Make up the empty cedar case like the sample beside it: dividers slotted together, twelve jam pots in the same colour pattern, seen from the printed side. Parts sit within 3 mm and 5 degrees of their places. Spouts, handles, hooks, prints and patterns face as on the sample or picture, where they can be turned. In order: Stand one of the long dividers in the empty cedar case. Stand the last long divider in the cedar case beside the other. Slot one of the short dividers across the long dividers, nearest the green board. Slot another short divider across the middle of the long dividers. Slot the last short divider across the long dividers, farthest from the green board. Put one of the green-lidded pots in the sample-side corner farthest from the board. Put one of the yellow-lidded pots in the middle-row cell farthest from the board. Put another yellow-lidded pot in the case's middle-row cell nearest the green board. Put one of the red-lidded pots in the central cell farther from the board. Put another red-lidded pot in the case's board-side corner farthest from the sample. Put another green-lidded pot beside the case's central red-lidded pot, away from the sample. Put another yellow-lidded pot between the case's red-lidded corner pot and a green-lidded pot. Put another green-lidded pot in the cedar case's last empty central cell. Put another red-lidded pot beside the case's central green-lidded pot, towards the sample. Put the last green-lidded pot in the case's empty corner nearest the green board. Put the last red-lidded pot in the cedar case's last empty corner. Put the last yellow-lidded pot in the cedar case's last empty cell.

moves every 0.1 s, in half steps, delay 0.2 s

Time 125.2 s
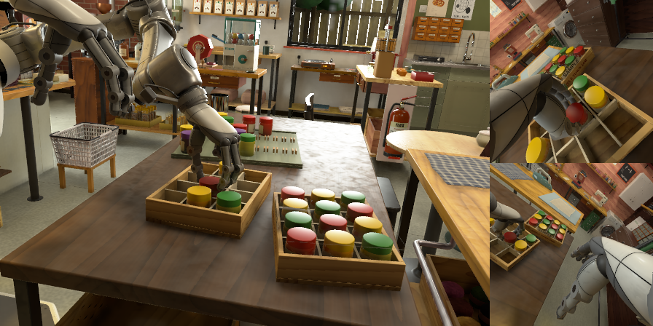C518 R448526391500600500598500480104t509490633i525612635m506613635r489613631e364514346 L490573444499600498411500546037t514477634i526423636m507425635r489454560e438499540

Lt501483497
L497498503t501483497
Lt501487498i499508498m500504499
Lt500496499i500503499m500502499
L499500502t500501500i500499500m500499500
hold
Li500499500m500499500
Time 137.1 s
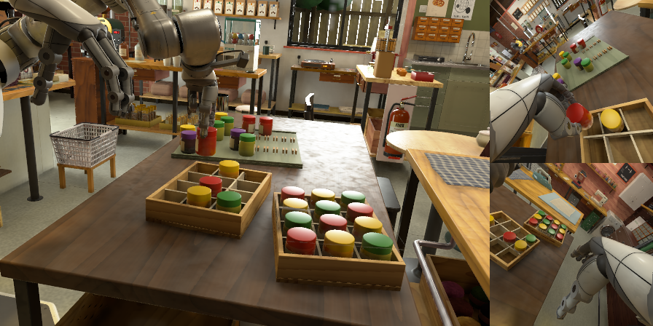C518 R448526391500600500598500480104t509490633i525612635m506613635r489613631e364514346 L483555476500600500508500400037t514478634i526425636m507427635r488454560e424482511

Lt500483496
L497496503500500500500t499483497
Lt499483497
L499500502t499483497
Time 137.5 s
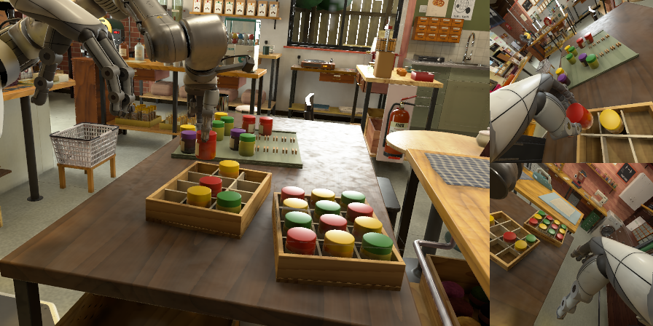C518 R448526391500600500598500480104t509490633i525612635m506613635r489613631e364514346 L483556475500600501516501401037t514478634i526425636m507427635r488454560e424484509

L499504504t499483496
L497512505t499483496
L495524504t499483496
L495534504500498500500t499483497
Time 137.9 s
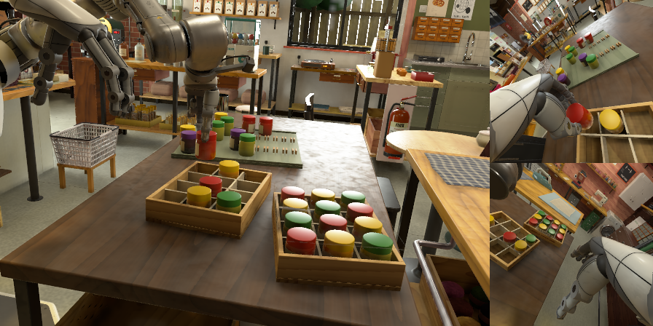C518 R448526391500600500598500480104t509490633i525612635m506613635r489613631e364514346 L483557475500600501516501401037t514478634i526425636m507427635r488454560e425485509

L497540503t499483497
L497540503t499483497
L497538503t499483496
L497534503t499483496
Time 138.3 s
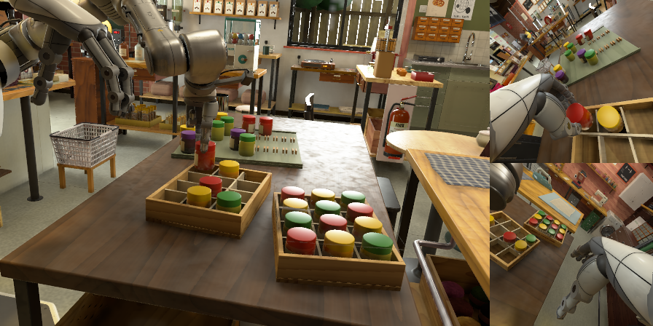C518 R448526391500600500598500480104t509490633i525612635m506613635r489613631e364514346 L482564476499600501517501401037t514478634i526425636m507427635r488454560e426488509

L499524502t499483496
L499514502t499483497
Lt499483497
L497500503t499483497
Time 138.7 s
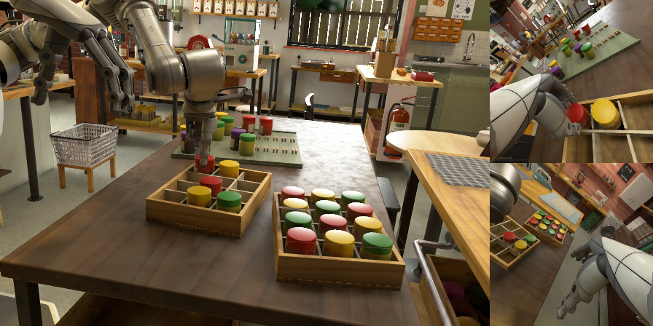C518 R448526391500600500598500480104t509490633i525612635m506613635r489613631e364514346 L482572476499600501517501401037t514478634i526425636m507427635r488454560e428492509

Lt499483496
Lt499483496m500507498
Lt499483496
Lt499483497
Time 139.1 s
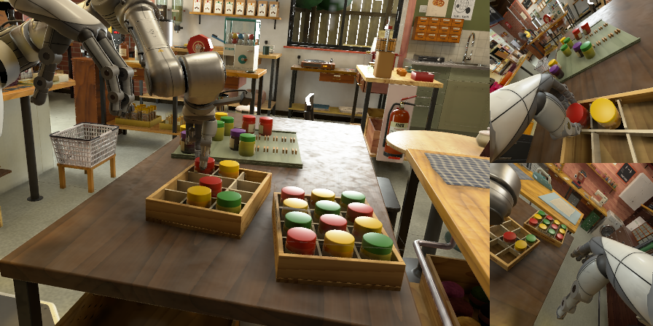C518 R448526391500600500598500480104t509490633i525612635m506613635r489613631e364514346 L482573476500600501517501401037t514478634i526425636m507427635r488454560e428492509

L499498504t499483497
L498498507t499483497
Lt499483497
Lt499483497
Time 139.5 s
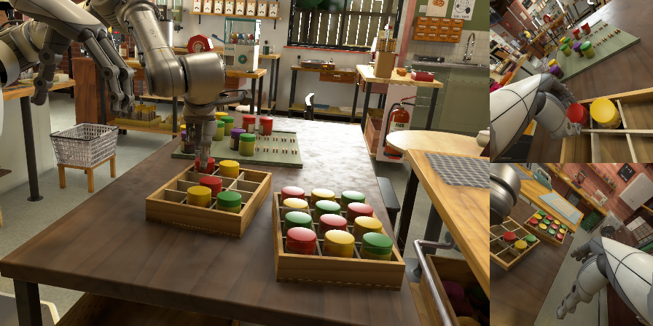C518 R448526391500600500598500480104t509490633i525612635m506613635r489613631e364514346 L482573476500600501517501401037t514478634i526425636m507426635r488454560e428492509

Lt499483497
Lt499483496
Lt499491498i499505499m500504499
Lt500501500i500501500m500501500
Li500499500m500499500
hold
Lt500499500i500499500m500498500
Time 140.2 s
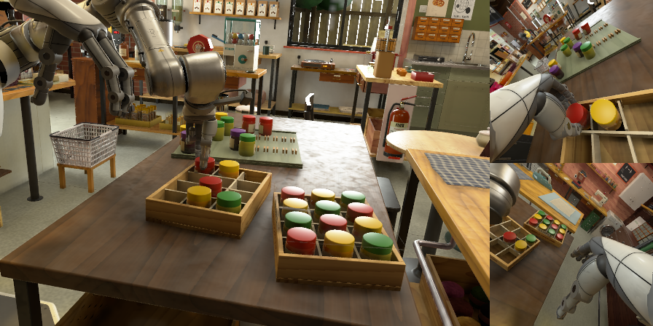C518 R448526391500600500598500480104t509490633i525612635m506613635r489613631e364514346 L482573476500600501517501401039t514480634i526424636m507426636r488454560e428492509

Lt500501500i500499500
Lt499504500i500494500m500495500r500500501
Lt499506500i500491500m500491500r500502505
Lt499504500i500494500r501503507
Lt500500499r501502507
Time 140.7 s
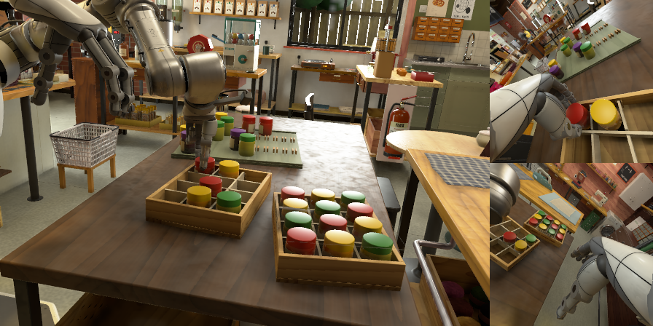C518 R448526391500600500598500480104t509490633i525612635m506613635r489613631e364514346 L482573476500600501517501401046t513483634i526419636m507422636r488454561e428492509

Lt500498500r500501506
Lr500500504
L499492502
L499482502r500500501e495498491
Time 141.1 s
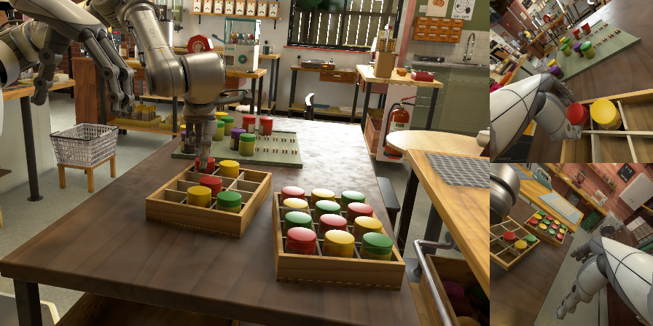C518 R448526391500600500598500480104t509490633i525612635m506613635r489613631e364514346 L482573476500600501517501401052t513484634i526415636m507415636r489457569e428492509

L498472507
L498464513499502498500
L500468527499504498500
L504480549500506500500
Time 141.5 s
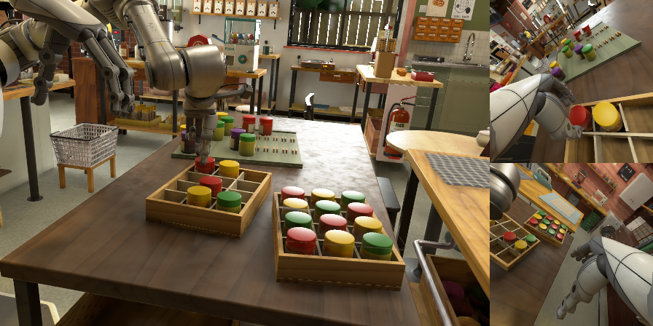C518 R448526391500600500598500480104t509490633i525612635m506613635r489613631e364513346 L482569477500600501517501401052t513483634i526415636m507415636r489457571e427490509

L505494572500508500500
L507498592500512500500e506468569
L507498607500514500500e503466579
L508498612500518500500e500468585
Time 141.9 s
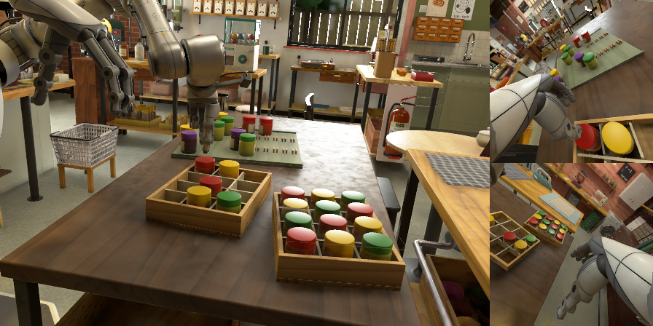C518 R448526391500600500598500480104t509490633i525612635m506613635r489613631e364514346 L483565488500600501511501401052t513483634i526415636m507415636r489457571e427483518

L508496612500520500500
L507498613500522500500
L508498612500522500500
L508498612500522500500e495494602
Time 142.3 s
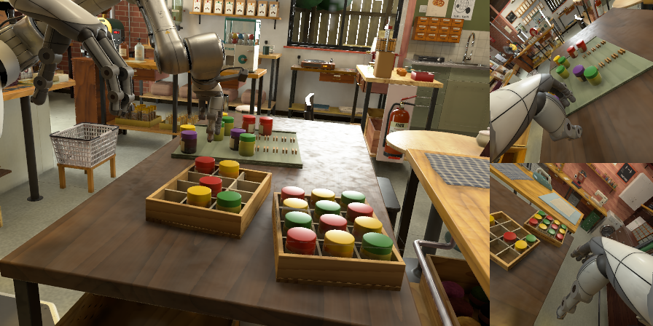C518 R448526391500600500598500480104t509490633i525612635m506613635r489613631e364514346 L485565511500600500498500400052t513483634i526415636m507415636r489457571e427474537

L508498612500522500500e494508612
L507500613500522500500e493526625
L507500613500520500500e488538629
L508500612500520500500e479538619
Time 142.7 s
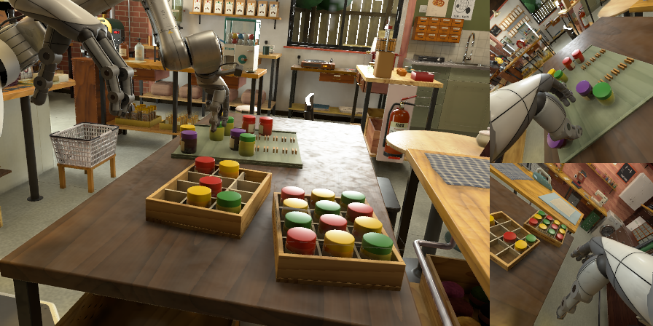C518 R448526391500600500598500480104t509490633i525612635m506613635r489613631e364514346 L487565535500600500481500402052t513483634i526415636m507415636r489457571e424472560

L508500612500522500500e471540613
L508498610499522498500e465540606
L508498612499520498500e458530592
L508498610500518500500e458526577
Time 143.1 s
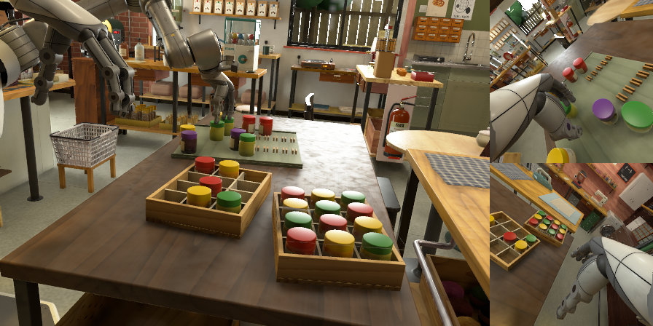C518 R448526391500600500598500480104t509490633i525612635m506613635r489613631e364514346 L489565559499600500465500406052t513483634i526415636m507415636r489457571e419479587

L507498600502514499500e462534570
L505500586501510498500e467534558
L503500566499508498500e475520537
L502498541
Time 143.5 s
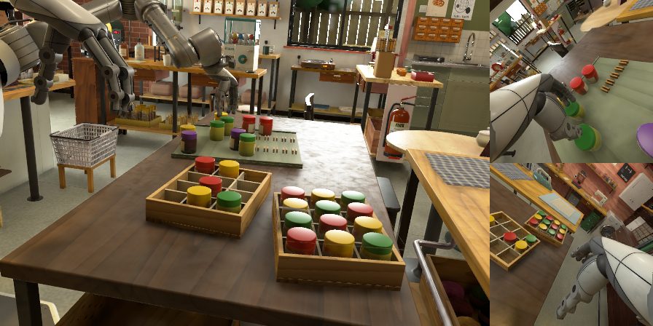C518 R448526391500600500598500480104t509490633i525612635m506613635r489613631e364514346 L490565581500600500454500411052t513483634i526415636m507415636r489457571e409486606

L500496521500502500500
L498498509502502499500
hold
L498498499
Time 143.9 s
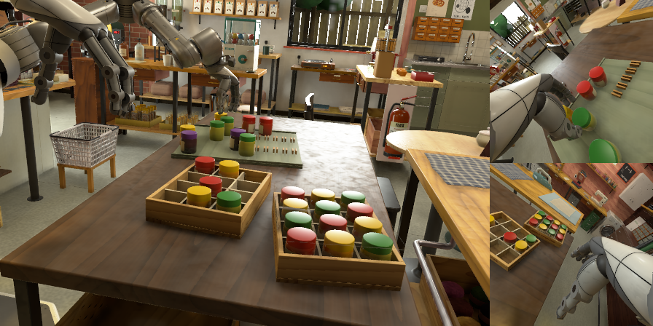C518 R448526391500600500598500480104t509490633i525612635m506613635r489613631e364514346 L491565590500600500451499413052t513483634i526415636m507415636r489457571e404488612

hold
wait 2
L499496496
hold
hold
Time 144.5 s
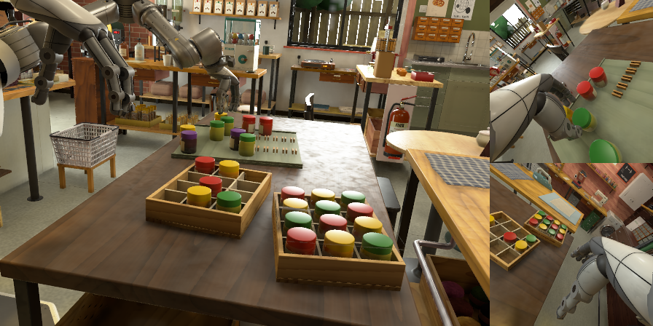C518 R448526391500600500598500480104t509490633i525612635m506613635r489613631e364514346 L491565589500600500451500413052t513483634i526415636m507415636r489457571e404488612

hold
L496506501
L496514501
L496524501
L498528501
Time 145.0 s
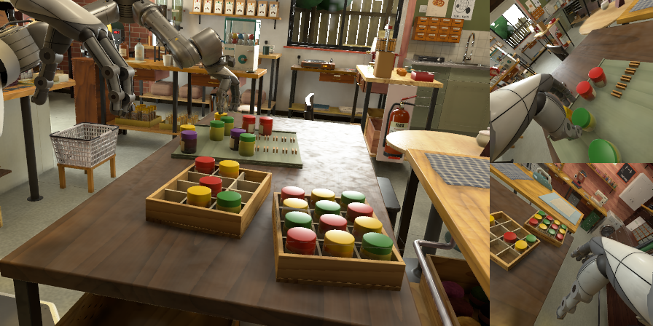C518 R448526391500600500598500480104t509490633i525612635m506613635r489613631e364514346 L491566589500600500450500413052t513483634i526415636m507415636r489457571e404489612

L498526501
L498518501
L496508501
hold
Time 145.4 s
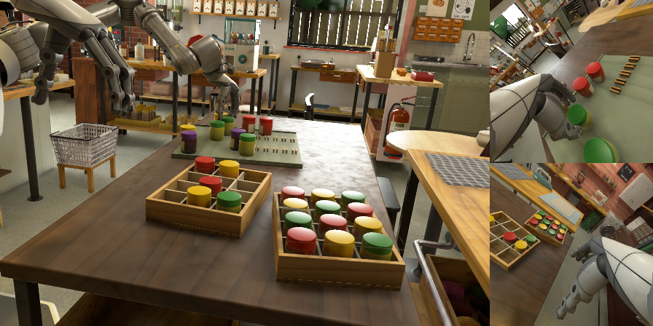C518 R448526391500600500598500480104t509490633i525612635m506613635r489613631e364514346 L491571589500600500450500413052t513483634i526415636m507415636r489457571e405491612

hold
L498498499
Lt500498500i500502500m500503500
Lt501495500i500506500m500506500
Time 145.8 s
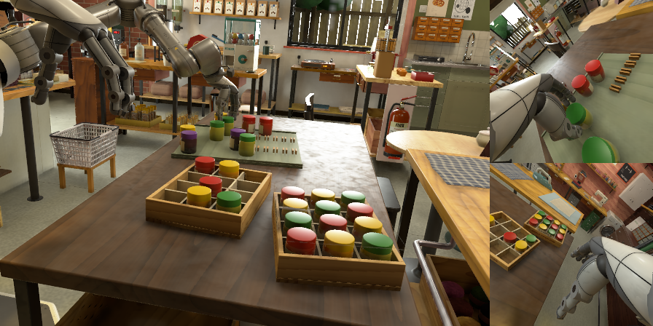C518 R448526391500600500598500480104t509490633i525612635m506613635r489613631e364514346 L491573589500600500451500413052t513483634i526415636m507415636r489457571e405491612

Lt501495500
Lt501495500i500506500m500506500
Lt501496500i500506500m500506500
Lt500501500i500506500m500506500
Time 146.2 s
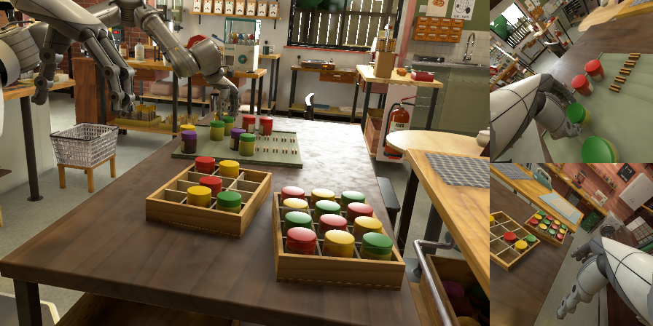C518 R448526391500600500598500480104t509490633i525612635m506613635r489613631e364514346 L491573589500600500450500413042t514479634i526421636m507421636r489457571e405491612

Lt500499499i500502499m500501499
Lt501491499i499504499m500503499
Lt502483497i499505499m500504498r500500497
Lt502480496i499509498m500508497
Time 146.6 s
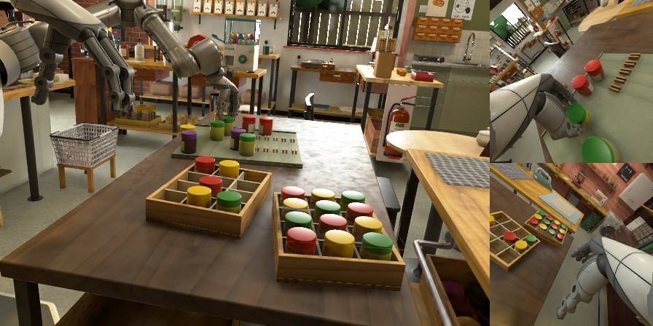C518 R448526391500600500598500480104t509490633i525612635m506613635r489613631e364514346 L491573589500600500451500413039t514480634i526424636m507425636r489457571e405491612

L498496501t501482496r500500497
L498486501t501482496i499511497m499509497r500500497
L498472499t501482496r500500497
L497448490t501482496i498510498r500499497
